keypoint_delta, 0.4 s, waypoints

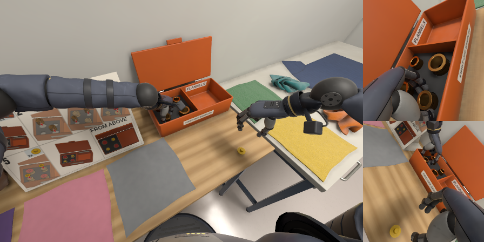R 241 400 293, 0 100 1, -85 0 52, 47, tips 15 16 125, 24 78 126, 6 78 126, -10 40 66, -21 39 60. L -66 465 416, -3 100 0, -29 -1 -96, 37, tips 15 -20 124, 24 -71 125, 6 -72 125, -10 -43 56, -22 -42 51. Base. Head -8 50. Camera 1383, 0 77 64, 100 0 0

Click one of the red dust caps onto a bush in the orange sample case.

R500500500496500503504500498t500500500i500500500m500500500r500500500l500500500 L500500500497500490503501509t500504500i500494500m500494500r500502506l501502505 B500500500
